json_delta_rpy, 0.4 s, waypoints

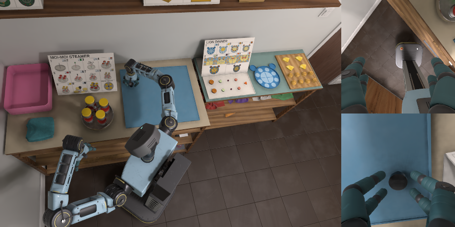R 527 -479 50, 0 0 -100, 84 55 0, 43, tips 18 -29 131, 19 29 131, -19 29 131, -19 -29 131. L 328 178 348, 0 0 -100, 0 -100 0, 112, tips 19 66 131, 19 -66 131, -19 -66 131, -19 66 131. Base. Camera -90 299 1607, 14 -43 -89, -83 -55 14

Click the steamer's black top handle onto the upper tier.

{"right": {"position": {"x": 0.3, "y": -0.2, "z": -8.8}, "rotation": {"roll": 0.0, "pitch": -0.3, "yaw": 0.2}, "grip": 0.32, "thumb": {"thumb_x": 0.0, "thumb_y": 3.1, "thumb_z": 0.2}, "index": {"index_x": 0.0, "index_y": -3.8, "index_z": 0.2}, "middle": {"middle_x": 0.0, "middle_y": -2.8, "middle_z": 0.2}, "ring": {"ring_x": 0.0, "ring_y": 2.8, "ring_z": 0.2}}, "left": {"position": {"x": -0.3, "y": -0.2, "z": 0.1}, "rotation": {"roll": 0.0, "pitch": -0.1, "yaw": 0.0}}, "base": {"forward": 0.0, "left": -0.3, "turn_left": 0.0}}
